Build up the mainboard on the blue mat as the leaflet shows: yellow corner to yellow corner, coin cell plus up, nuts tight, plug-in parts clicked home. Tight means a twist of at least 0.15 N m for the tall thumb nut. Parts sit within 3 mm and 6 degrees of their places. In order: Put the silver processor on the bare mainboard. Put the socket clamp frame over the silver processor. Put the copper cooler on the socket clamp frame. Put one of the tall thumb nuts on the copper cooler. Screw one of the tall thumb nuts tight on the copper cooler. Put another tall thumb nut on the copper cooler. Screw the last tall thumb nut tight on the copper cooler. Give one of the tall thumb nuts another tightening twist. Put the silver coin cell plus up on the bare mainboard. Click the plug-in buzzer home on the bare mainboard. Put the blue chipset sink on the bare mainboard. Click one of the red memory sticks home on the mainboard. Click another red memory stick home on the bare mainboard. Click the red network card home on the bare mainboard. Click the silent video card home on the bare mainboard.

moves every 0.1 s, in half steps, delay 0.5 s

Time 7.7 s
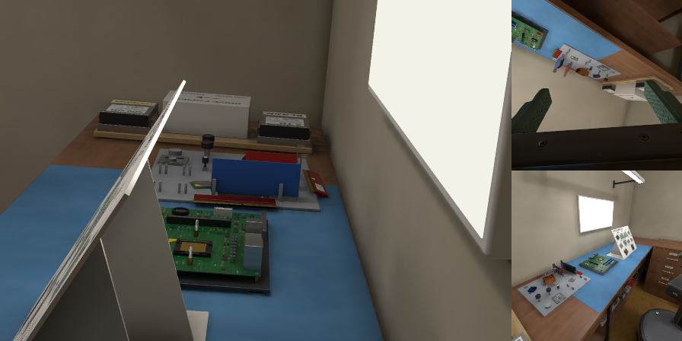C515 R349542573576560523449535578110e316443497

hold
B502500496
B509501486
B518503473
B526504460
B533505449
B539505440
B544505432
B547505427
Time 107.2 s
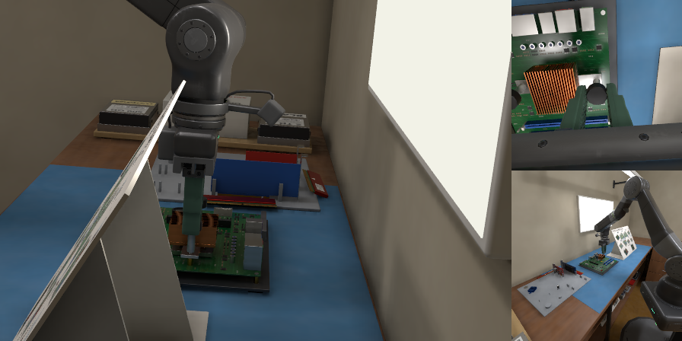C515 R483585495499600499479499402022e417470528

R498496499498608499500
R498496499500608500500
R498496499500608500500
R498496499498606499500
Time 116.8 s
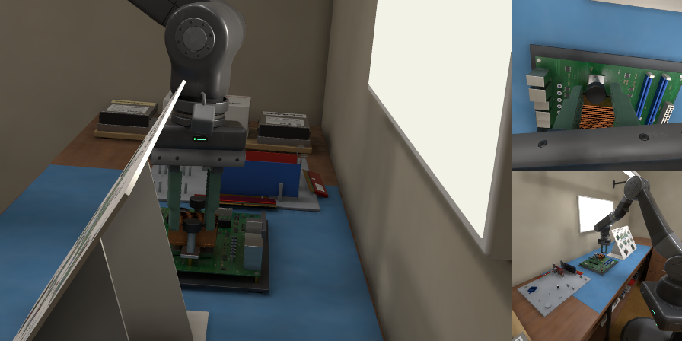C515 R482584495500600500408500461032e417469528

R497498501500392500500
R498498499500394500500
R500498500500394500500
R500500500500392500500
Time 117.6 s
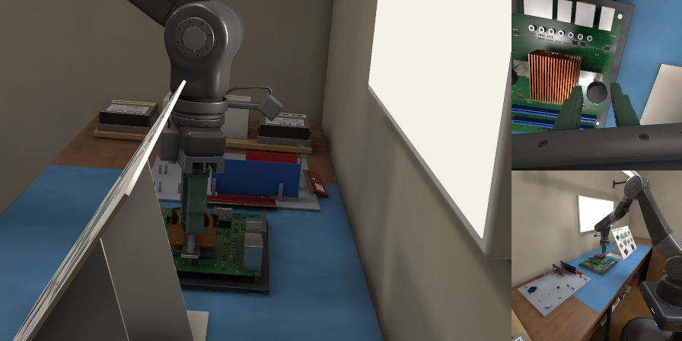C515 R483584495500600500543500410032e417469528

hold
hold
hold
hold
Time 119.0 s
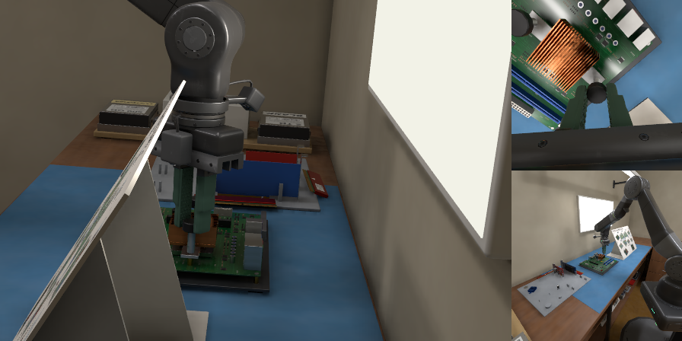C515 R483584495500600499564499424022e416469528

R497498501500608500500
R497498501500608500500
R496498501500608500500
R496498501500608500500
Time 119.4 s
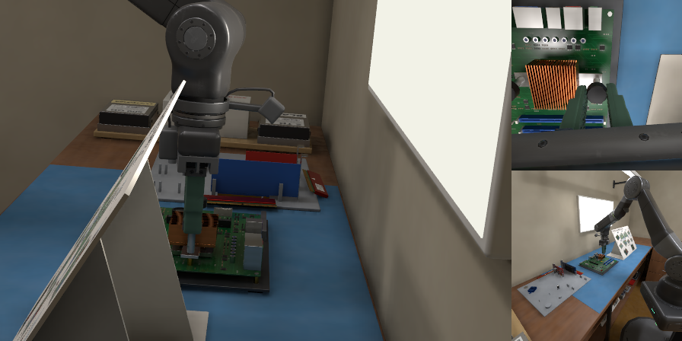C515 R483584495499600499489499401022e417470528

R496498501500608500500
R496498501500608500500
R496498501500608500500
R496498501500606500500
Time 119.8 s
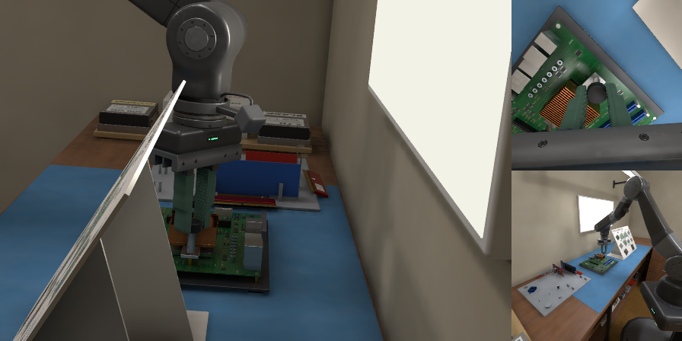C515 R483584495499600500421499439022e417470528

R496498501500606500500
R496498501500608500500
R496498501500608500500
R496498501500608500500
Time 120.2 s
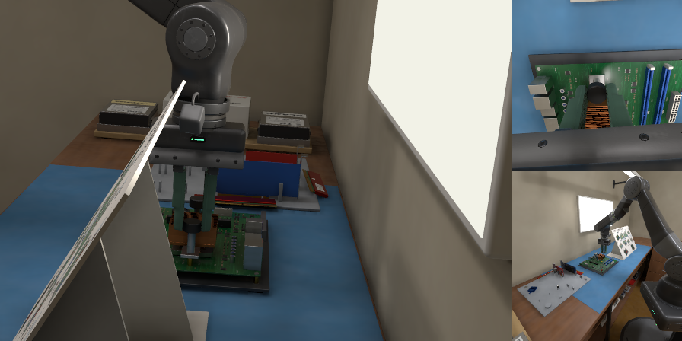C515 R483584495500600501401500516022e417470528

R496498501500600500500
R496498501500562500500
R496498501500522500500
hold
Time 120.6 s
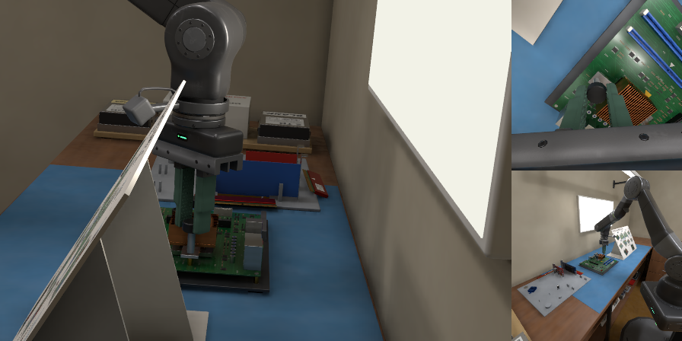C515 R483584495500600501444499583022e416469528

hold
R496498501499500502510
hold
R496498501500498500500
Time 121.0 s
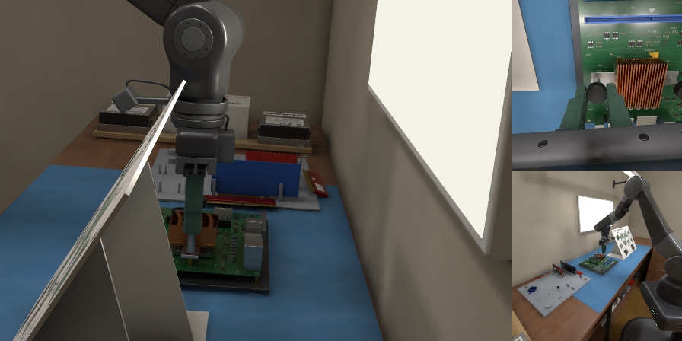C515 R483584495501600501498499600022e416469528

hold
R497498501500492500500
R499498502500454500500
R500498500500414500500
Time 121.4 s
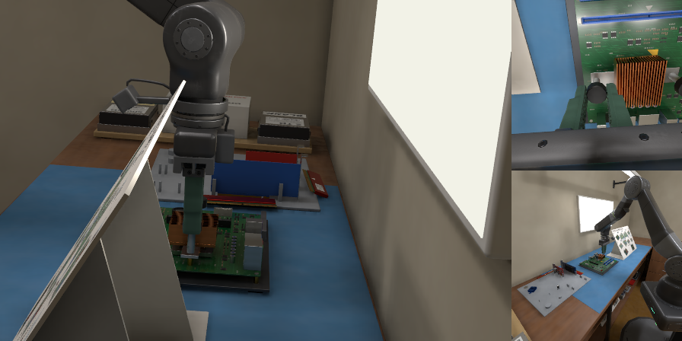C515 R483584495500600500499500600022e416469528

R498498499500396500500
R496498501500394500500
R497498501500392500500
R497498501500392500500
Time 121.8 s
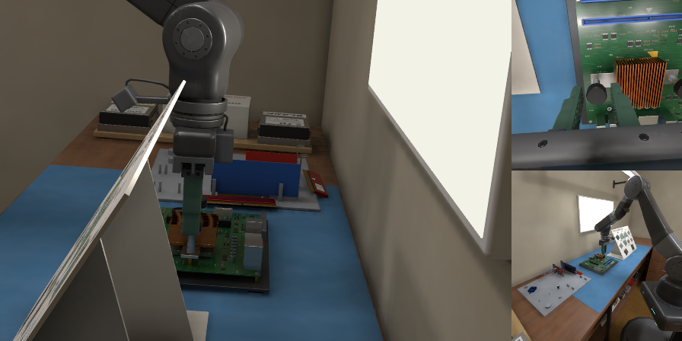C515 R482584495500600501492499600032e416469528

R498498499500392500500
R498498499500394500500
R497498501500394500500
R497500501500392500500
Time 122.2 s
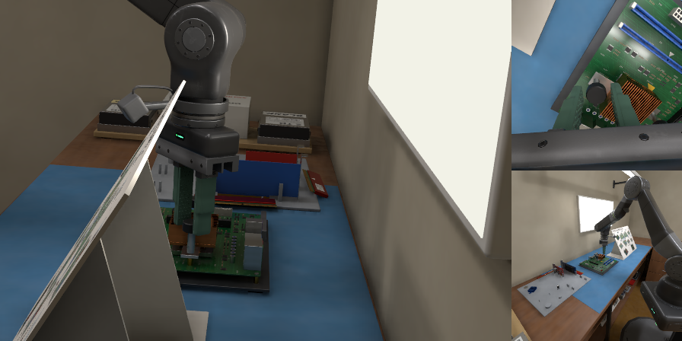C515 R482584495500600501425499566032e417469528

R497498501500392500500
R498498499500392500500
R498498499500392500500
R497498501500394500500
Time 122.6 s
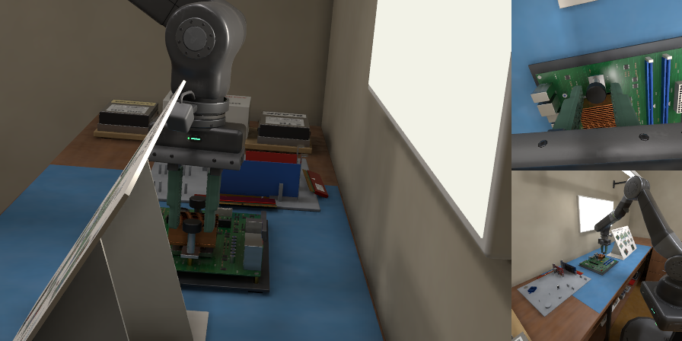C515 R483584495499600500400499491032e417470528

R497498501500394500500
R497498501500392500500
R498498499500392500500
R500498500500392500500
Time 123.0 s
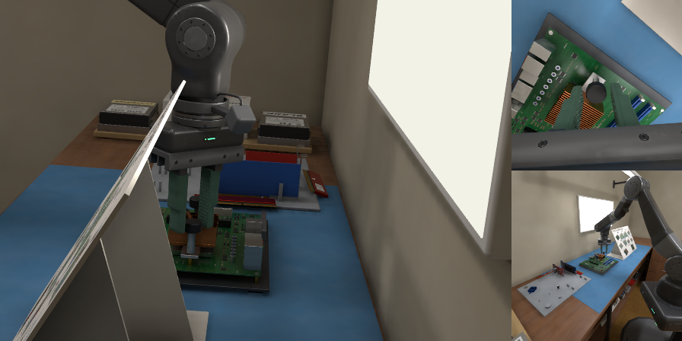C515 R483584495499600500438499421032e417470528

R500498500500394500500
R497498501500400500477
R497498501500438500500
R497498501500478500500
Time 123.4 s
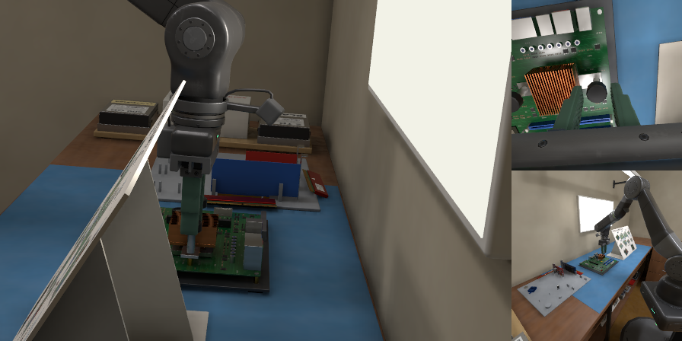C515 R482584495500600499515500401032e416469528

hold
R497498501500508500500
R497498501500546500500
R497498501500586500500
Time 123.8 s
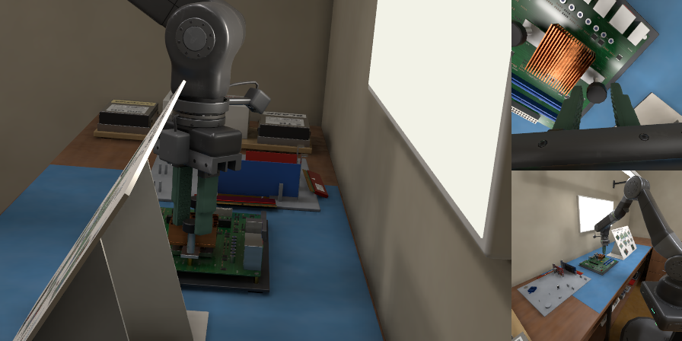C515 R483584495500600500578500437029e416469528

R497498501500604500500
R497498501500606500500
R497498501500608500500
R497498501500608500500
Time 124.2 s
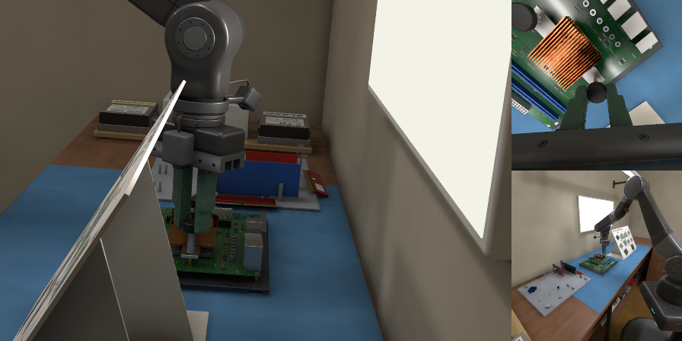C515 R483584495500600499576500435022e416469528

R497498501500608500500
R497498501500608500500
R497498501500606500500
R497498501500606500500
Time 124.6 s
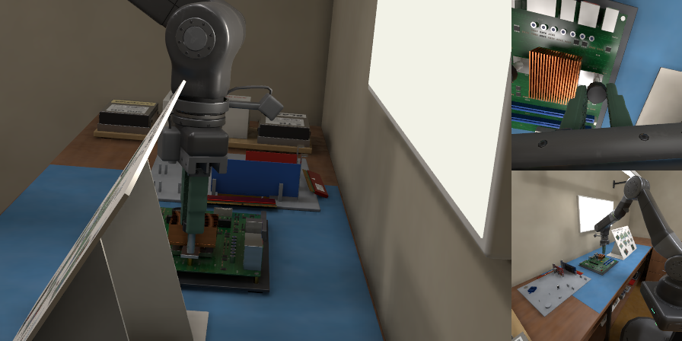C515 R483584495499600500510500400022e417469528

R497498501500608500500
R496498501500608500500
R496498501500608500500
R496498501500608500500
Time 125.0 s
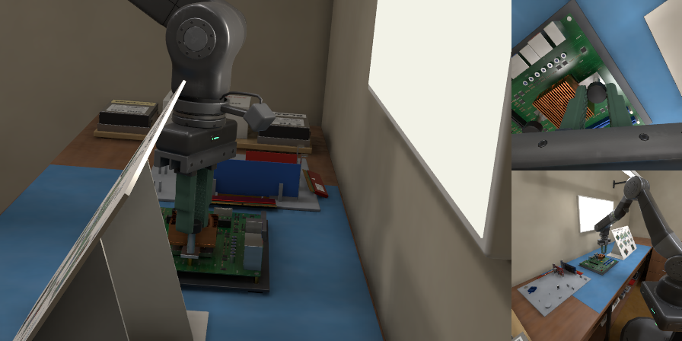C515 R483584495499600500434500425022e417470528

R496498501500608500500
R496498501500606500500
R496498501500606500500
R496498501500608500500
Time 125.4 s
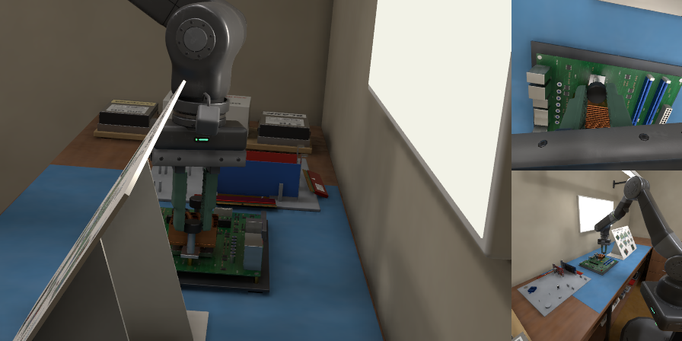C515 R483584495500600501400500496022e417470528

R496498501500608500500
R496498501500600500500
R496498501500562500500
R496498501500522500500
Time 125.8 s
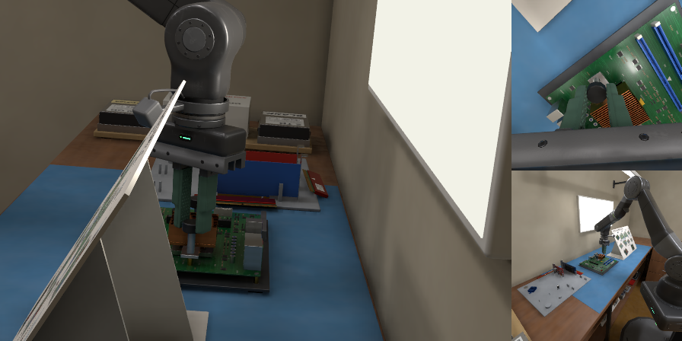C515 R483584495500600501428500569022e416469528

hold
hold
R496498501499500502510
hold
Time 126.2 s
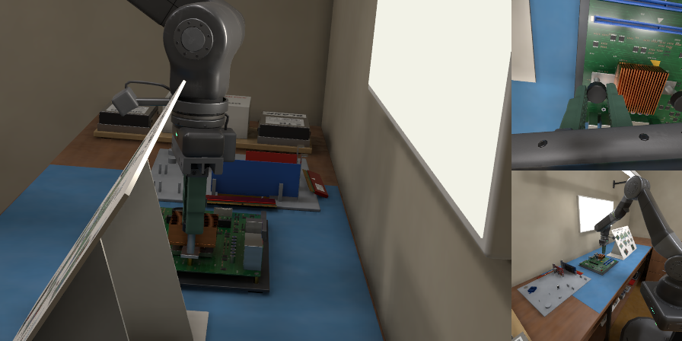C515 R483584495501600500494500600022e416469528

hold
hold
R497498501500498500500
hold
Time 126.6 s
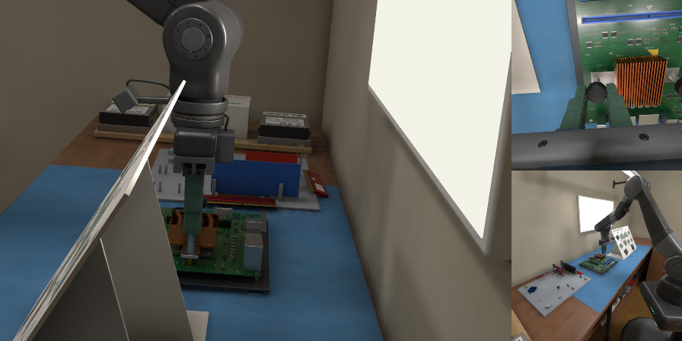C515 R483584495501600500499500600022e416469528

R498498499500492500500
R498498499500454500500
R497498501500414500500
R497498501500396500500
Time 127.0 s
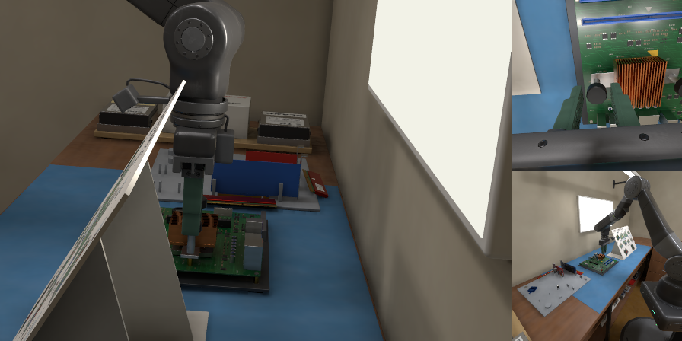C515 R482584495500600500499500600032e416469528

R497498501500394500500
R498498499500394500500
R497498501500392500500
R497498501500392500500
